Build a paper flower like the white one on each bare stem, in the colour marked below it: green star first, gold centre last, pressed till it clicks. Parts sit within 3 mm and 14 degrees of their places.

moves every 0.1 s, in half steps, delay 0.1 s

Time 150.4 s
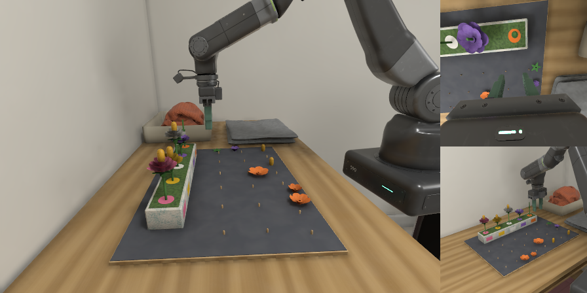C519 R492547435500600500498500600039e563437408

R573546563
R569552560
R560556553
R547556540
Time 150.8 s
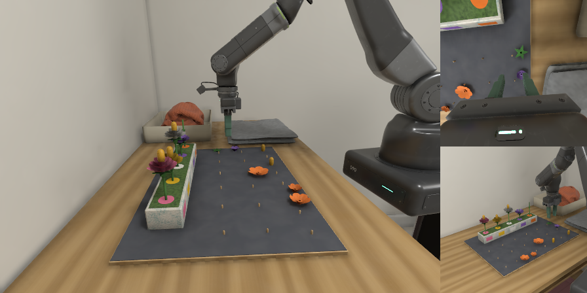C519 R507558449500600500499500600039e566435416

R526542522
R511526507
R504512498
hold
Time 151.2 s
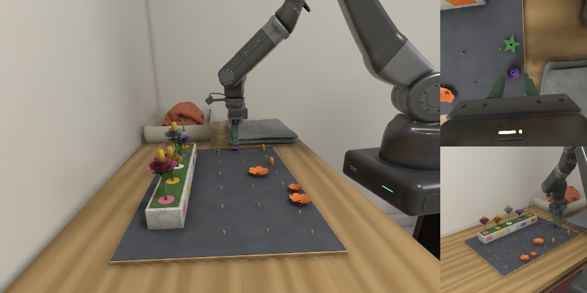C519 R512567453500600500499500600039e564438420

hold
hold
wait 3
R500510498500502500500
R500522498500504500500
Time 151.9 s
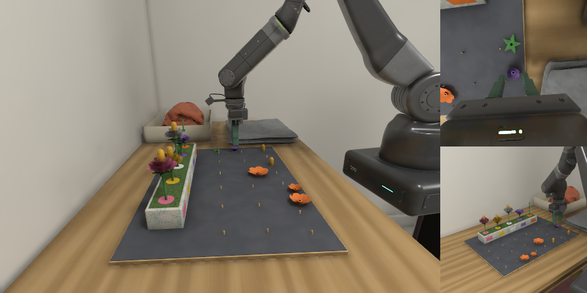C519 R512567453500600500499500600039e564439420

R500524498
R502518498500502500500
R504510498
hold
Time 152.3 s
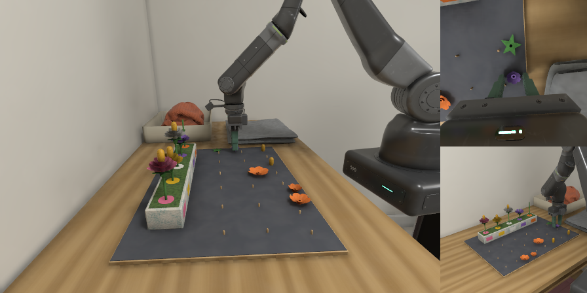C519 R511572453501600500501500600039e561441421

hold
R500498498500500502497
R500498498500500500496
R502498500500500500500
R502498500500500500497
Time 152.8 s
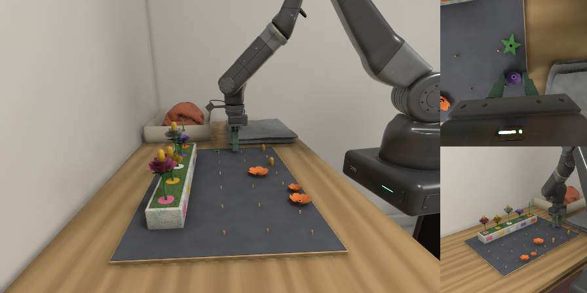C519 R511572453500600500501500600035e560441421

hold
R502498498500500500497
hold
hold
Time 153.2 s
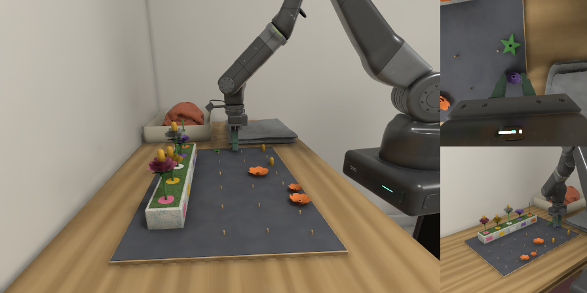C519 R512572453500600500501500600030e561441421

R502496498
R502484498
R498470496
R487450485500492500500
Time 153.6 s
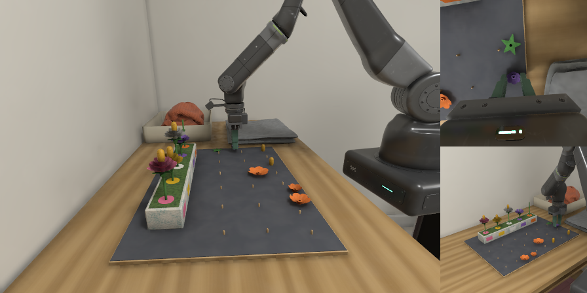C519 R512570453500600500501500600029e561441421

R472438472500484500500
R455434458500480500500
R443438445500478500500
R435442438500476500500
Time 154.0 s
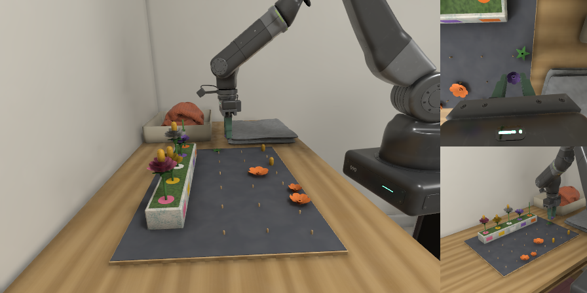C519 R504557446501600500489500599029e565437416

R433448436500474502500
R431454436500474502500
R431456434500476500500
R429462434500476500500
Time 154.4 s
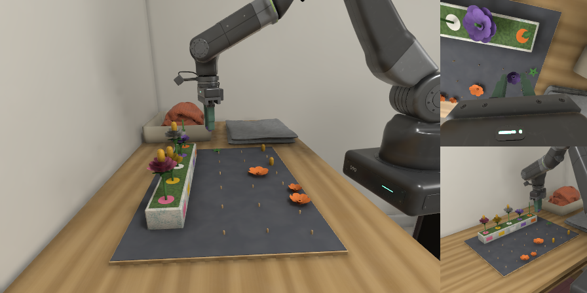C519 R488546432500600500470500595029e563437408

R429468434500476500500
R435476438500476500500
R444486447500478502500
R463498465498486502500
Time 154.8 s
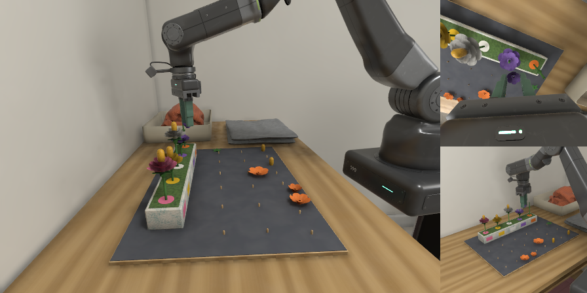C519 R473540418501600501453500588029e556442401

R483506483498492500500
R494510495500496500500
R500508498
R502504498500500502500
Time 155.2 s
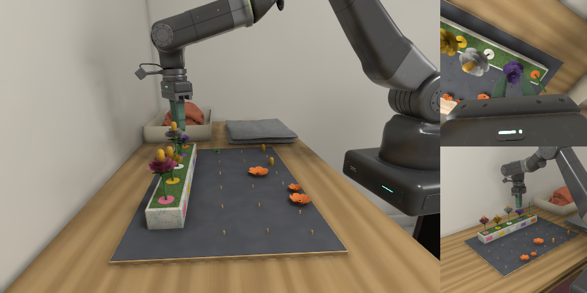C519 R469542415501600500448500586029e553446399

hold
R502498500
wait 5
R502502500
R502506500
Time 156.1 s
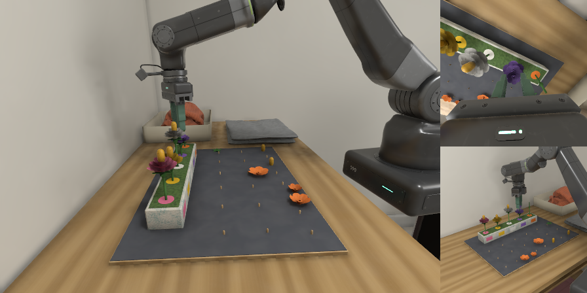C519 R469542414500600500448500586029e553446399

R502506500
R502504500
R502504498
R502506498
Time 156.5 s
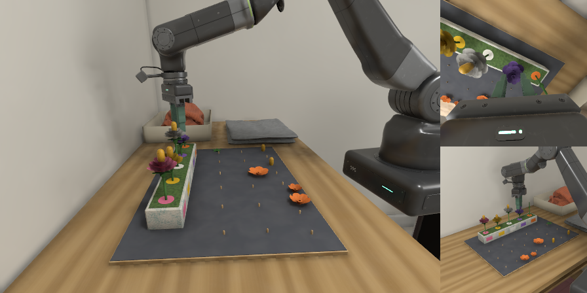C519 R469543415500600500448500586029e552447399

R502514500
R502518500500500500510
R502512500
hold
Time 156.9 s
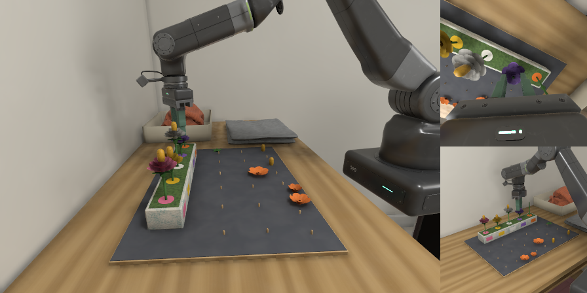C519 R469546414500600500448500586029e551448399

hold
hold
hold
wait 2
R502486498
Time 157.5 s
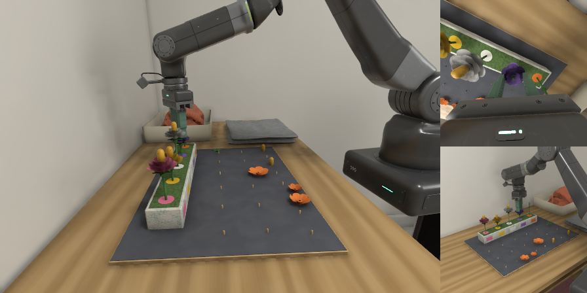C519 R469547415500600500448500586039e551448399

R506472499500500500484
R526466500500506500500
R552470502500512500500
R578482505500516500500
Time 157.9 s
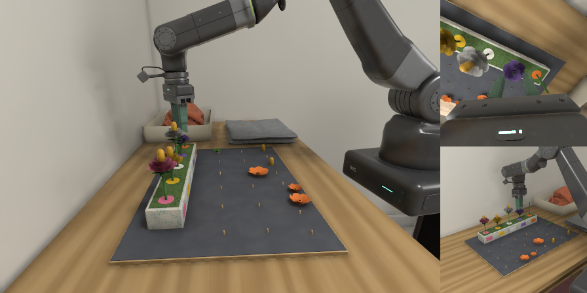C519 R471543414500600500450500586039e554445399

R598498504500520500500
R606510505500520500500
R606516505500520500500
R604524505500522500500
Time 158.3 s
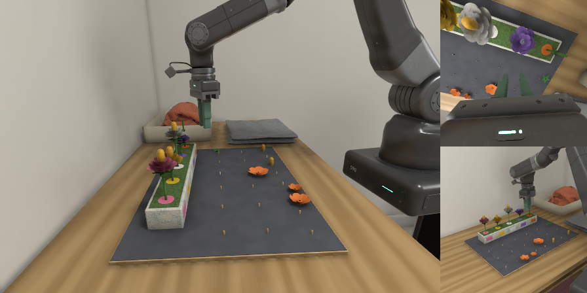C519 R491542415500600500462500593023e568433400

R604528505500522498500
R602532505500520498500
R600536505500520500500
R598540504500520500500
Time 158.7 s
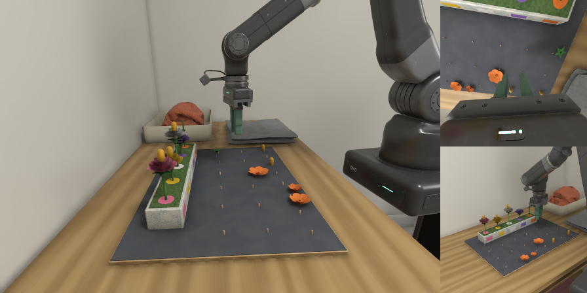C519 R513548417500600500478500597023e579426400

R594546504500520498500
R582550503500520498500
R566550504500518500500
R538540501500510500500
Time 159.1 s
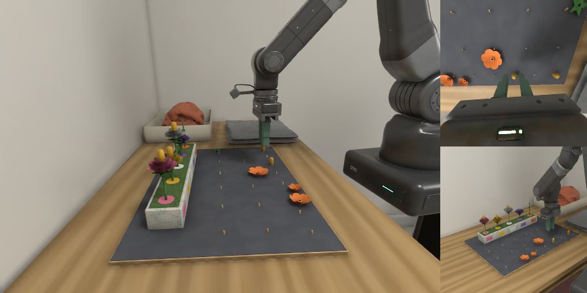C519 R533558417500600500493500600023e583424401

R512526499
R502512500
hold
hold
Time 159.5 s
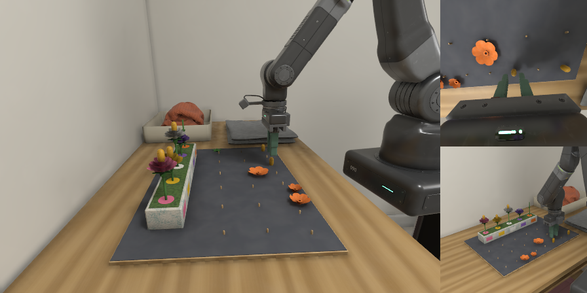C519 R538565418500600500498500600023e580425401

hold
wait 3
R500514498
R500530498
R500534500
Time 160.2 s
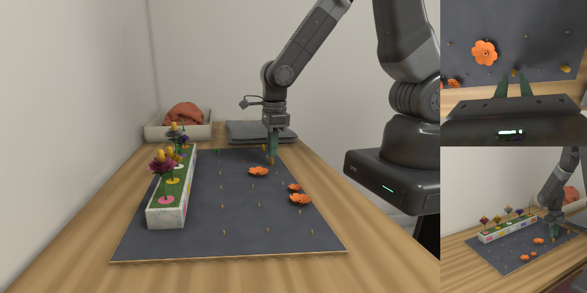C519 R538566418500600500498500600023e579426401

R500526500
R502514500
hold
hold
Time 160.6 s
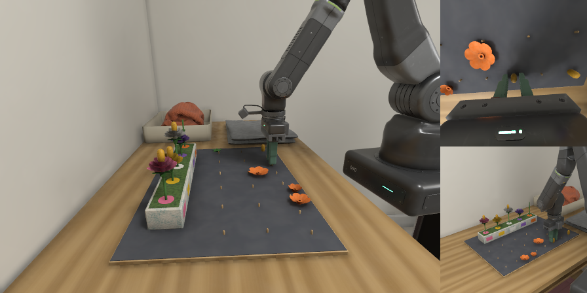C519 R537572418500600500498500600023e573429401

R502498500500502500486
hold
hold
hold
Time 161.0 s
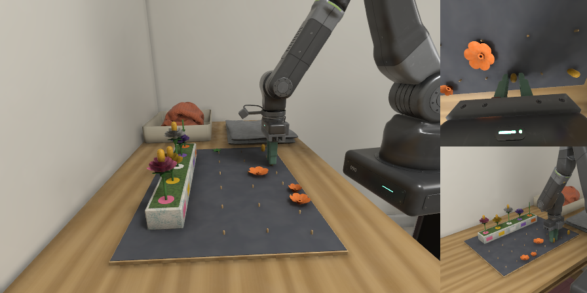C519 R538572418500600500498500600013e573429401

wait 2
R502498498
R500486498
R498472500
R482456498
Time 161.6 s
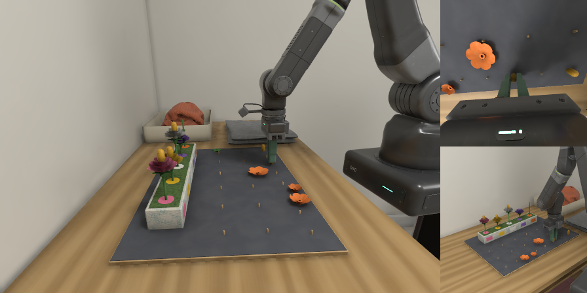C519 R537570418500600500498500600013e574429401

R462444499
R436442496
R418446495
R410454494
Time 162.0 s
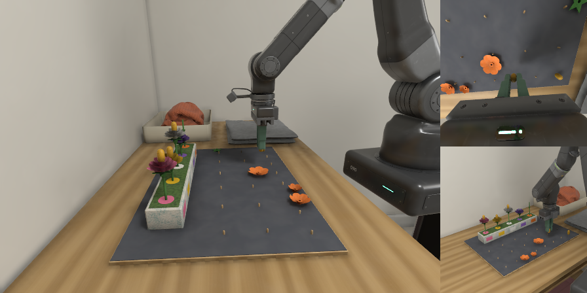C519 R527558417500600500498500600013e580426401

R408458494
R406462496
R404464496
R404466496
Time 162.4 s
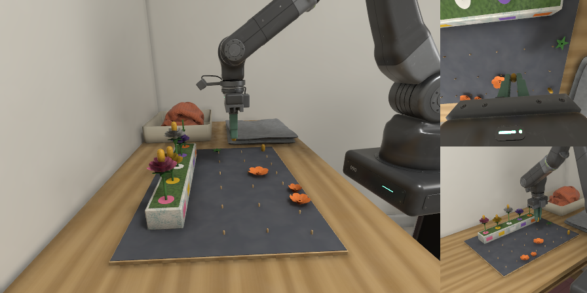C519 R506549416501600500498500600013e574429400

R404468494
R402472494
R404474496
R414480497
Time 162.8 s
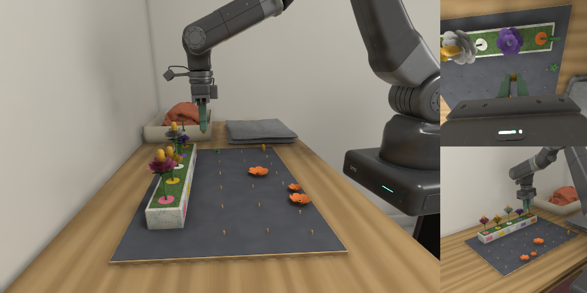C519 R484543415501600500498500600013e564436400

R426484496
R450492496
R474500498
R492506499
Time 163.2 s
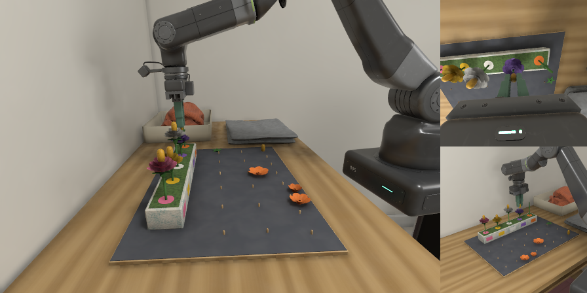C519 R470540414501600500498500600013e554445399

R500506500
R502504500
hold
hold
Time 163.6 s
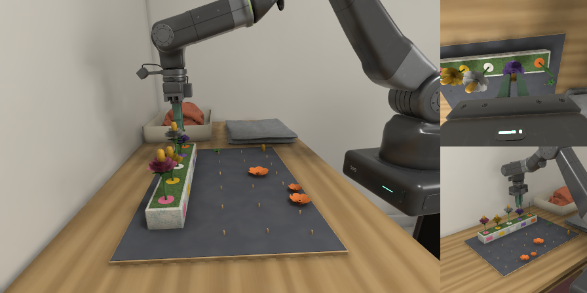C519 R469541415500600500498500600013e553446399

hold
R502504498
R502508498
R502508498
R502508500
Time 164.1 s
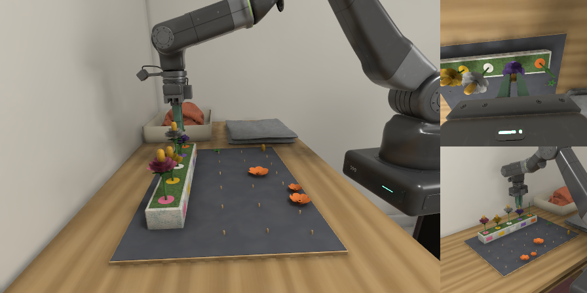C519 R469543414500600500498500600013e552447399

R502508500
R502508500500500500510
hold
hold
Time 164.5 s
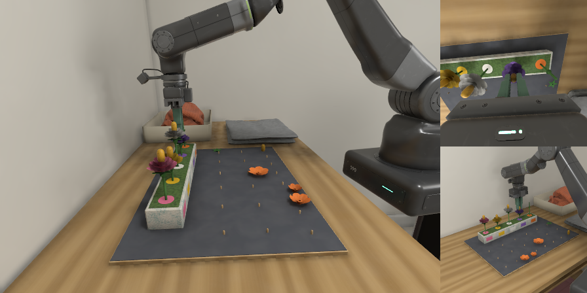C519 R469545414501600500498500600013e552447399

hold
hold
hold
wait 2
R502490500
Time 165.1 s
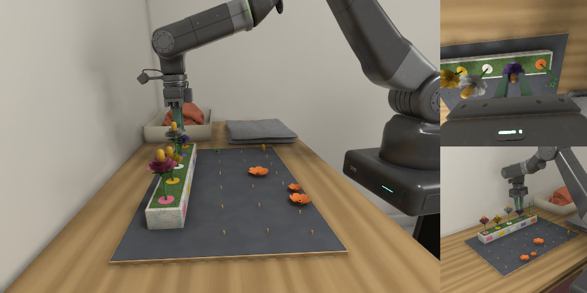C519 R469545414501600500498500600023e552447399

R502482500
R502476500
R502476498
R502484498
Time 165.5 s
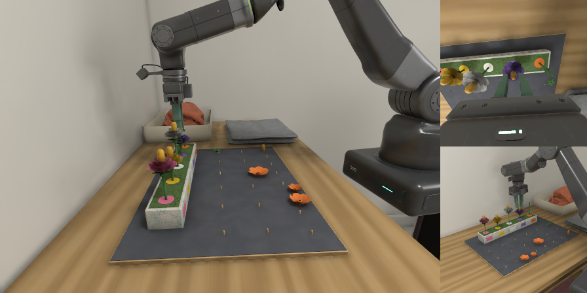C519 R469541415500600500498500600023e553446399

hold
hold
R502498500500500500477
hold
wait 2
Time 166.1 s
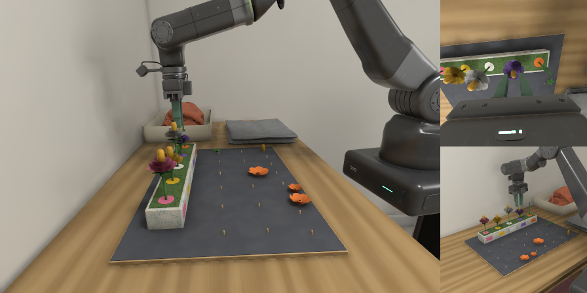C519 R469540414501600500498500600020e553446399

hold
hold
R504500500
R502504500
R502508500
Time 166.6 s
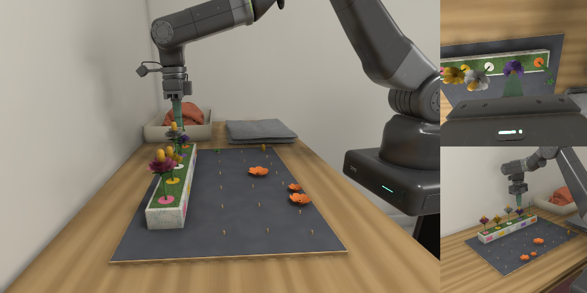C519 R469540414501600500498500600000e553446399

hold
hold
R502510498
R502516498
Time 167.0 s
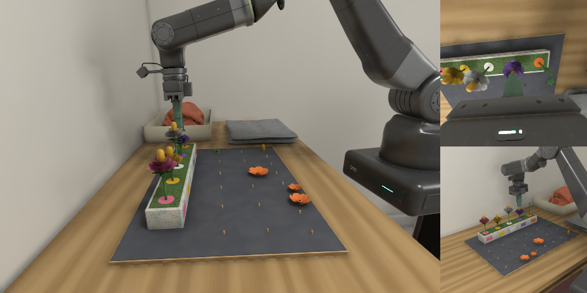C519 R469541415500600500498500600000e553446399

R502522498
R502528498
R504532498
R504532498
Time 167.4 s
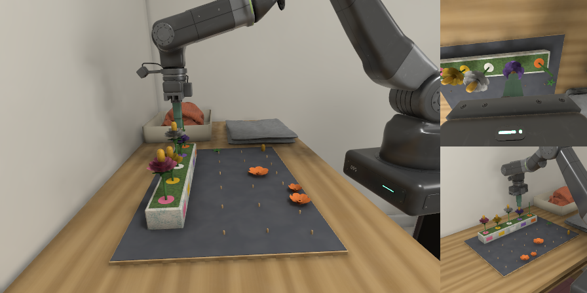C519 R469541414500600500498500600000e552446399

hold
R502532498
hold
hold
R502514498
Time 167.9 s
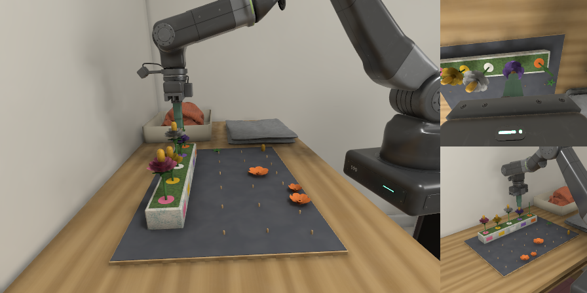C519 R469541415499600500498500600000e552446399

R502496498
R502482498500500500500
R504472502
R513476513500504500500
